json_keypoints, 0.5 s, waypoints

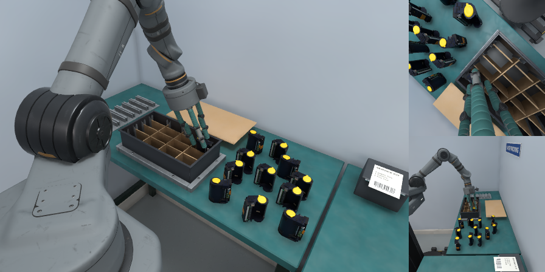R 572 156 95, 16 -32 -94, -98 8 -19, 39. Base. Camera -7 -240 613, 68 45 -58, 57 -82 4
{"arm": {"points": [553.4, 194.4, 207.4, 601.2, 154.0, 100.9, 543.6, 158.9, 89.5]}, "base": [0.0, 0.0, 0.000]}

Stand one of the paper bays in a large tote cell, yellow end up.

{"arm": {"points": [553.7, 190.9, 199.4, 598.0, 151.2, 91.8, 545.5, 156.1, 81.8]}, "base": [0.1, 0.0, 0.000]}
